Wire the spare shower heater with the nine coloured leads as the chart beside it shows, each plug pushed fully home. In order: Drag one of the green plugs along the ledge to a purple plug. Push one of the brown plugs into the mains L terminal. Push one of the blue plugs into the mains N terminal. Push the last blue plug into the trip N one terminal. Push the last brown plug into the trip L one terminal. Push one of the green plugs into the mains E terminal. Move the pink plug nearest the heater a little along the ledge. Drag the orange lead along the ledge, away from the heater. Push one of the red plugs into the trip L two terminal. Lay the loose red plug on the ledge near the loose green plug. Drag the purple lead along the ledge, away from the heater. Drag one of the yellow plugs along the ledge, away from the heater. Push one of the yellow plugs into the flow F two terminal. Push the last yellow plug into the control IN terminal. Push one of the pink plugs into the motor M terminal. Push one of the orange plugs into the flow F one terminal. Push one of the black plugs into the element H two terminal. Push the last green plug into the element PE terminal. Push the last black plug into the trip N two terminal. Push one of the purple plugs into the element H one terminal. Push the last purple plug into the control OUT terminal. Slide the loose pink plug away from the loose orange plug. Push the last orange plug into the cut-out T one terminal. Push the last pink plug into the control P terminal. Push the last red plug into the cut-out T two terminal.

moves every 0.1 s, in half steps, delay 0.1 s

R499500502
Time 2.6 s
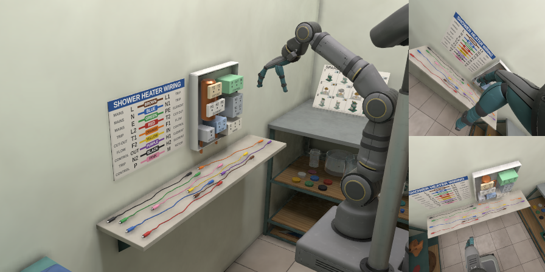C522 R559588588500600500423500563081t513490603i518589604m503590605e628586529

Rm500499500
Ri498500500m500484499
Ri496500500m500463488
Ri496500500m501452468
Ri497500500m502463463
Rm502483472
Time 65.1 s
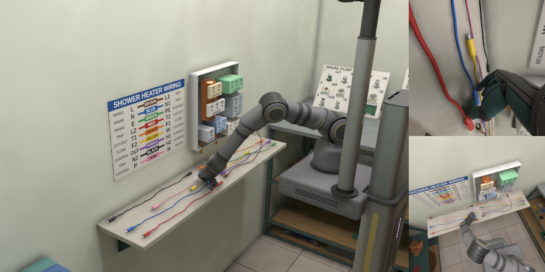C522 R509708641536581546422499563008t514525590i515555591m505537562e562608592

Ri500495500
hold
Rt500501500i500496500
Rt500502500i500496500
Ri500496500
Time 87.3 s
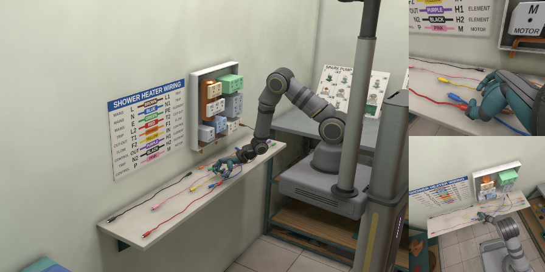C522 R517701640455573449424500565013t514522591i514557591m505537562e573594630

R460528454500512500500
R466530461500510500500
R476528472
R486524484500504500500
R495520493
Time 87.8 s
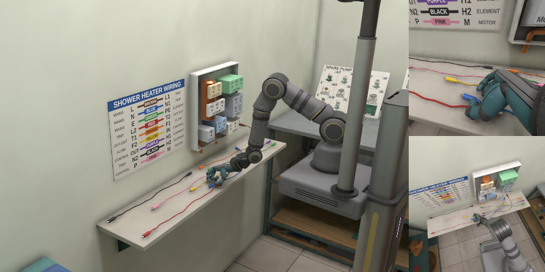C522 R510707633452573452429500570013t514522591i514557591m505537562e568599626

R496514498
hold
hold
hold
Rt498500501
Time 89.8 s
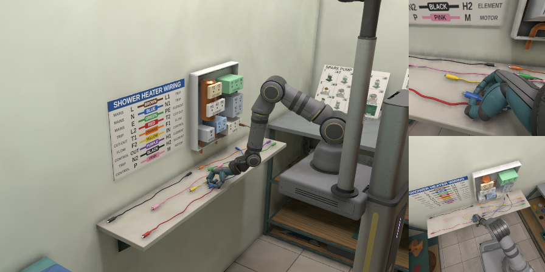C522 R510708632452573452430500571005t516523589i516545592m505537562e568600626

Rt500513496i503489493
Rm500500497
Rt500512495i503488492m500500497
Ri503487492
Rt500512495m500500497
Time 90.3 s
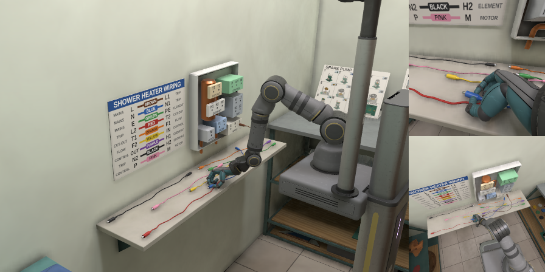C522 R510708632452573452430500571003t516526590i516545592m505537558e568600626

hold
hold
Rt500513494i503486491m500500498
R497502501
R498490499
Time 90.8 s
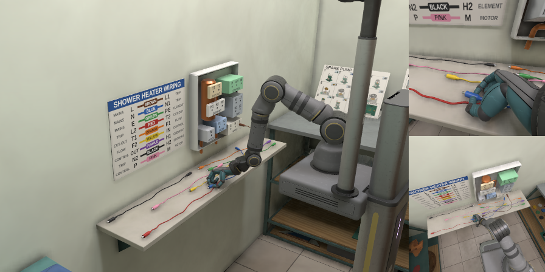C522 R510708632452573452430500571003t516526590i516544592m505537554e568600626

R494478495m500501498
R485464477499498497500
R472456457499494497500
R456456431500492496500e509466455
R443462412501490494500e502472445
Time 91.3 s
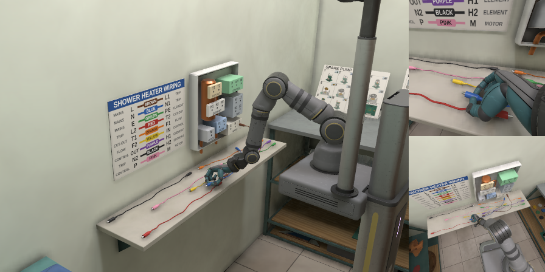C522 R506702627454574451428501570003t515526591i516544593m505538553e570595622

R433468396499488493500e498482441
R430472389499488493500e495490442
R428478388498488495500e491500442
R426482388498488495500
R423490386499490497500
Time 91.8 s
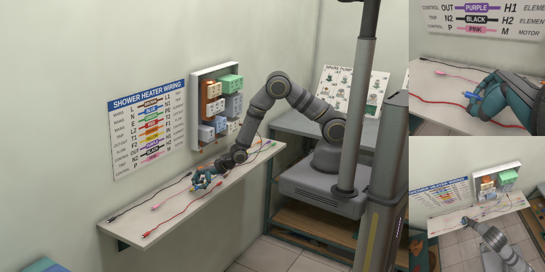C522 R493697605461576447423505564003t515526591i516544593m505538553e568593611

R419494389499492497500
R418498390501492498500
R416502394500494500500
R414508395499494502500
R413512397
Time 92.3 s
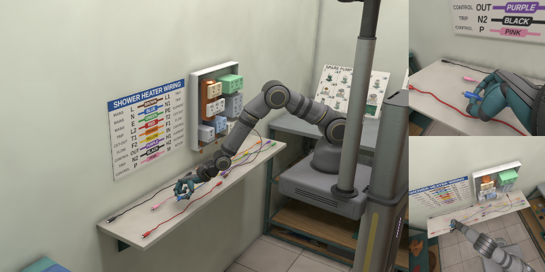C522 R476698584465576445420506559003t515526591i516544593m505538553e564601599

R410514397500496504500
R411516400499498506500
R413518406500498509500
R416520412500500509500
R429526422500500509500
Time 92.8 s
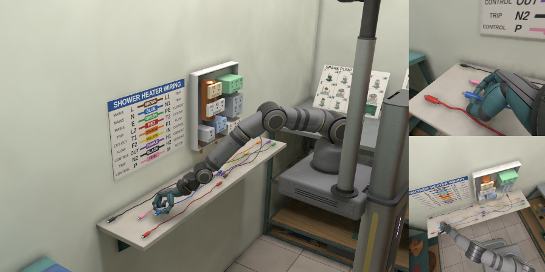C522 R458701565464575445419503558003t515526591i516544593m505538553e560620587

R445530435500500509500
R468536453
R486536471
R498528486
hold
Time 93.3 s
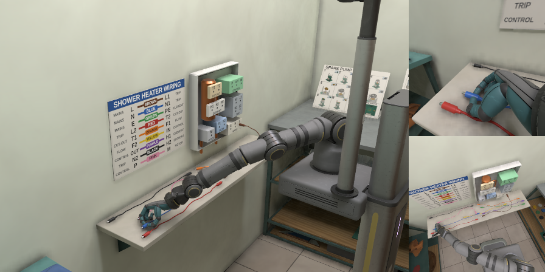C522 R451708556461574445419501558003t515526591i516544593m505538553e562642583

hold
R501502503499500502500
hold
hold
hold
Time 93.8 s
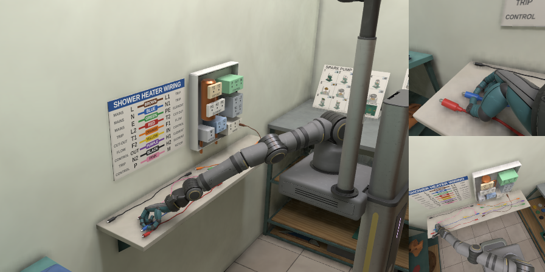C522 R451708555460573444418500558003t515526591i516544593m505538553e562643583

Rt501514493i503486490
Rt500510495i502492493m500499502
Rt500502499i500503497m500498506
Rt499497500i499512499m500499506
R501500503t499496500i498512499
Rt499495500i499511500m500500502
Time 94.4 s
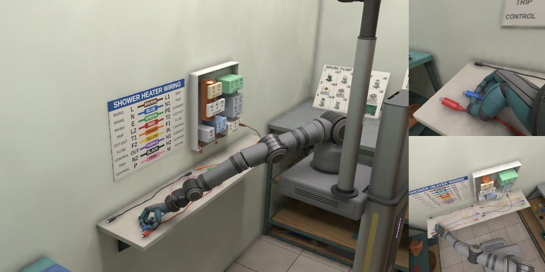C522 R451708555460573444418500558006t515525590i515551591m505536558e562643583

Rt499496500i499504500m500500505
hold
hold
Ri500499500m500501503
hold
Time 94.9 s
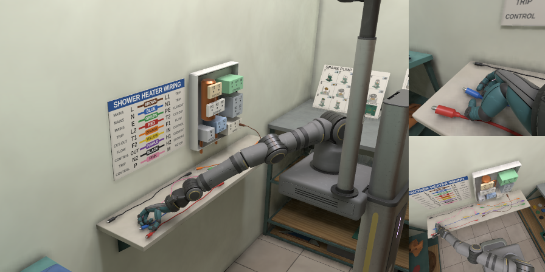C522 R451708556460573444419500558014t514521590i514557591m505536562e562643583

hold
Rt499500500m499500501
Rt499501500
Rm499500500
hold
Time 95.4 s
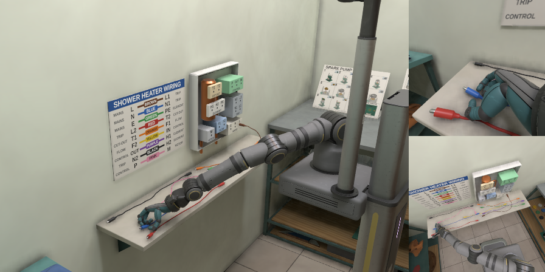C522 R451708555460573444419500558014t514521590i514557591m505537564e562643583

Rm500500499
Rt500501500
hold
hold
Rt500502500
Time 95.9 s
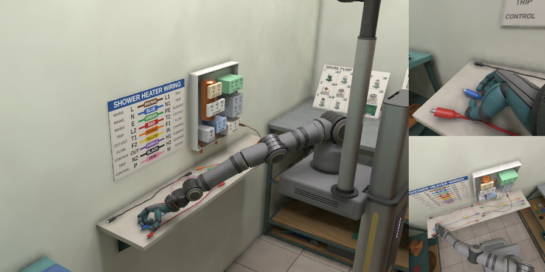C522 R451708555461573444419500558013t514521591i514557591m505537563e562643583

Rm501500500
R505486513504500497500
R510468529508500493500
R521456553516500486500t499501500
R534454575524498478500t500499500
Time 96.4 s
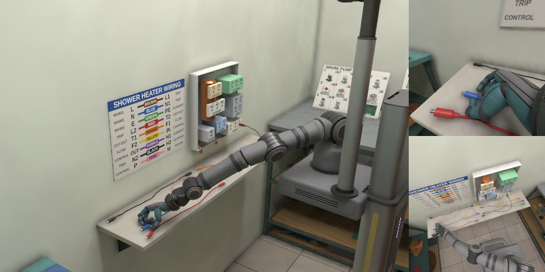C522 R452706558462575446419500558012t514523591i514557591m506537563e561635582

R545458594531498473500t500499500
R553464609536498469500
R559468616537500467500
R563472621539500466500
R566474620539500466500
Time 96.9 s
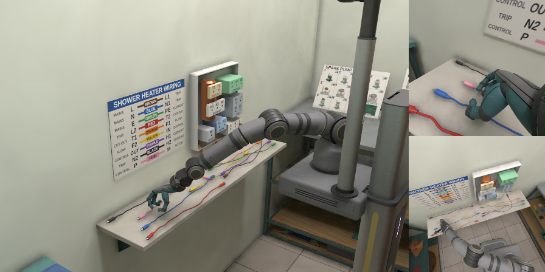C522 R461699577477590464418503558012t514522591i514557591m506537563e562615584

R568476620541500467500
R570478620541500467500e517450506
R572480620541502467500e515458505
R574482621542502469500
R576484620542502469500
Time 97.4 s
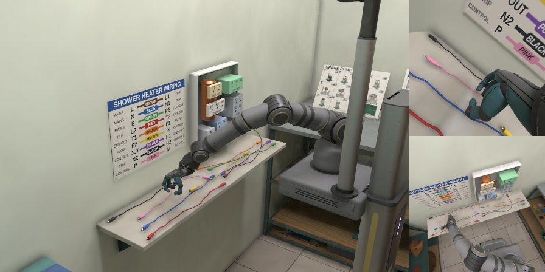C522 R475696601498599489419505559012t514522591i514557591m506537563e565605585

R579486620542502469500
R580488618542504469500
R580488618542504469500
R580492618543502472500
R581494616543502472500
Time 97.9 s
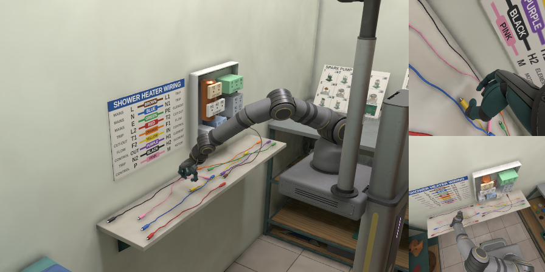C522 R491694624518597516421504561012t514522591i514557591m506537563e567602583

R583498612540502473500
R580502604537502476500
R575508593533500478500
R562518578528500485500
R548526562521500488500
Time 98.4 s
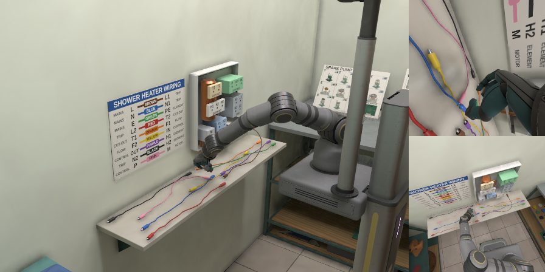C522 R507694645533586540422502562012t514522591i514557591m506537563e567606579

R533524541
R519516525
hold
hold
hold
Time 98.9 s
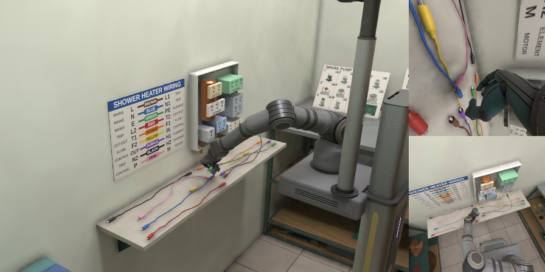C522 R512697652536581546422500562012t514522591i514557591m506537563e566610578

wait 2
R500502500500498500500
R496518498500490500500
R495534497500484500500
R494544499500482500500
R496544500500484500500
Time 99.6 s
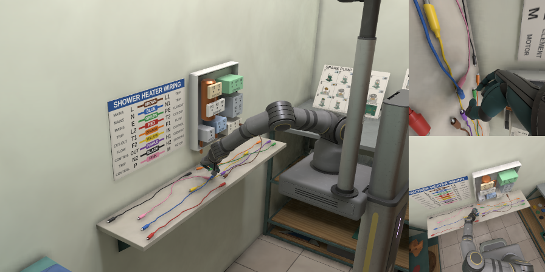C522 R511700652534581548419500558012t514522591i514557591m506537563e566613577

R498538504
R502532505500494500500
R504524506
R503516504
R501510503
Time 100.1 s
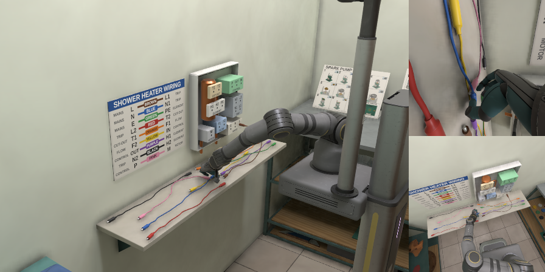C522 R511707652531581550415500553012t514522591i514557591m506537563e565618577

hold
hold
hold
R501480503
R501458503
R501440503
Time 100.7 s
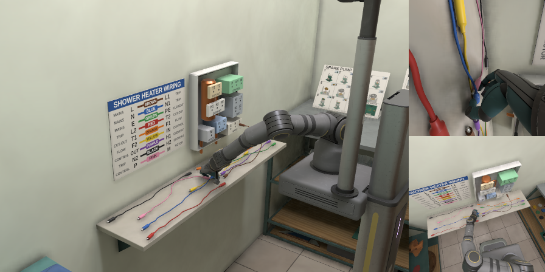C522 R511707652531581550415500553012t514522591i514557591m506537563e565616577

R502436501
R502452501
hold
R501488503
hold
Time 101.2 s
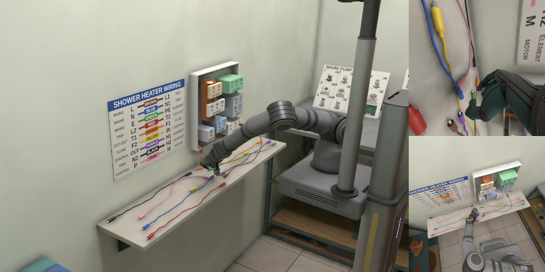C522 R511698652531581550415500553012t514522591i514557591m506537563e567610577

hold
hold
R498524499
R496548498
R499560502
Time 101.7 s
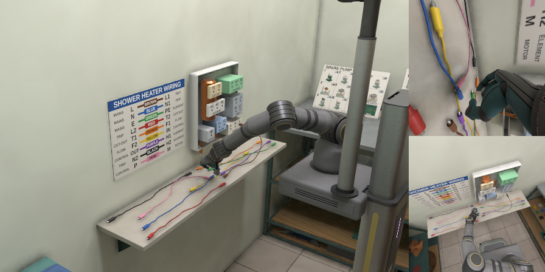C522 R511700652531581550415500553012t514522591i514557591m506537563e566612577

R502554505
R504538506
R504524504
R501514503
hold
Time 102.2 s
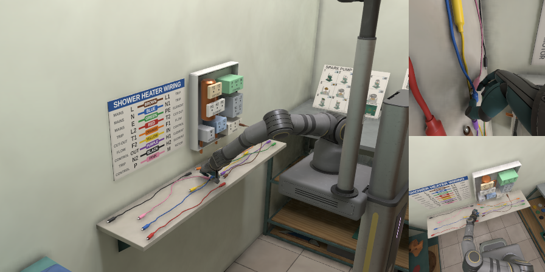C522 R511708653531581550415500553012t514522591i514557591m506537563e565618577

hold
R501500503
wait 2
R501480503t501500500
R502458501
R502440501
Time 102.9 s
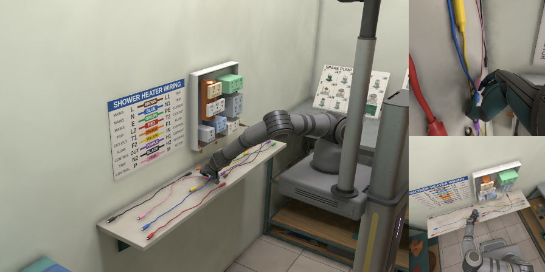C522 R511707653531581550415500553012t514522591i514557591m506537563e565616577

R502436501
R501452503
R501472503
hold
hold
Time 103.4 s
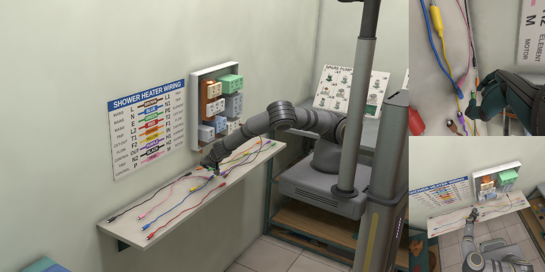C522 R511698653531581550415500553012t515522591i514557591m506537563e567610577

hold
hold
hold
hold
R499516497500494500500
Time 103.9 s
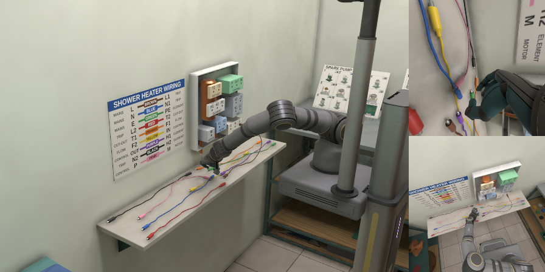C522 R511697653531581550415500553012t515522591i514557591m506537563e567610577

R498534495500488500500
R498546495500486500500
R499546497500486500500
R501538503
R504532506
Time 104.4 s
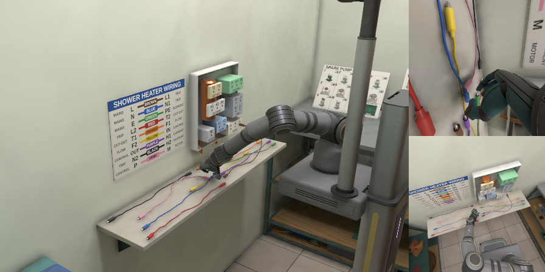C522 R510704652528581552412500547012t515522591i514557591m506537563e566616575

R504524506
R502516505
R501508503
hold
hold
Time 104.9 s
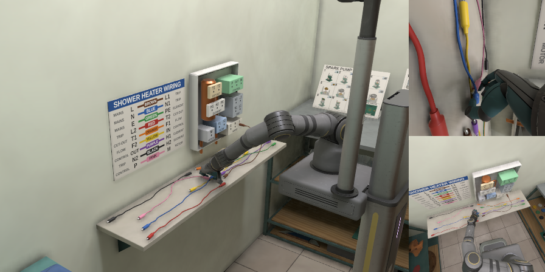C522 R511708652527581552411500546012t514522590i514557591m506537563e565618575

hold
hold
R503502504
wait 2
R503480504t500500501
R503460504
R501440503
R502436501
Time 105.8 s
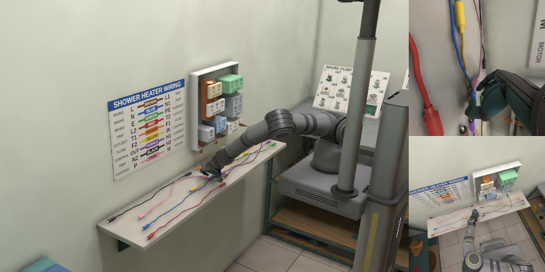C522 R511704653527581552411500546012t515522591i514557591m506537563e566615575

R502452501
hold
hold
hold
hold
